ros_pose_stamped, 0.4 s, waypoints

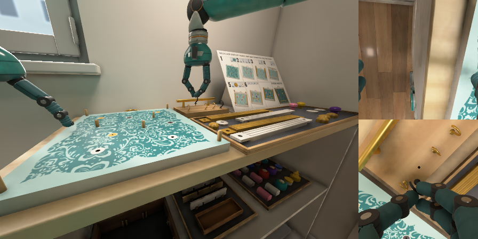R 551 -257 889, 1 -1 -100, -70 -72 0, 0, tips 0 -8 145, 12 5 147, -12 3 146. L 503 170 836, 1 -9 -100, 2 -100 9, 126, tips 0 75 145, 12 -74 147, -12 -74 147. Base. Head -23 17. Camera 178 -36 923, 88 -37 -30, -39 -92 0
right_pose: {position: {x: 0.5505, y: -0.2574, z: 0.8889}, orientation: {x: 0.927, y: -0.375, z: 0.005, w: 0.001}}
right_gripper: {position: 0.0000}
right_thumb: {thumb_x: 0.0000, thumb_y: -0.0080, thumb_z: 0.1452}
right_index: {index_x: 0.0115, index_y: 0.0055, index_z: 0.1467}
right_middle: {middle_x: -0.0115, middle_y: 0.0034, middle_z: 0.1457}
left_pose: {position: {x: 0.5025, y: 0.1698, z: 0.8364}, orientation: {x: 0.999, y: 0.011, z: 0.002, w: 0.045}}
left_gripper: {position: 0.1261}
left_thumb: {thumb_x: 0.0000, thumb_y: 0.0751, thumb_z: 0.1454}
left_index: {index_x: 0.0115, index_y: -0.0741, index_z: 0.1465}
left_middle: {middle_x: -0.0115, middle_y: -0.0741, middle_z: 0.1465}
base: {forward: 0.0000, left: 0.0000, turn_left: 0.000}
head: {pan: -0.399, tilt: 0.299}

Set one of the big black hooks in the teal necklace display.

right_pose: {position: {x: 0.4916, y: -0.1666, z: 0.8954}, orientation: {x: 0.926, y: -0.379, z: 0.002, w: -0.002}}
right_thumb: {thumb_x: 0.0000, thumb_y: -0.0060, thumb_z: 0.1445}
right_index: {index_x: 0.0115, index_y: 0.0022, index_z: 0.1451}
right_middle: {middle_x: -0.0115, middle_y: 0.0027, middle_z: 0.1455}
left_pose: {position: {x: 0.5025, y: 0.1700, z: 0.8364}, orientation: {x: 0.999, y: 0.011, z: 0.002, w: 0.046}}
base: {forward: 0.0000, left: -0.0002, turn_left: 0.000}
head: {pan: -0.396, tilt: 0.300}
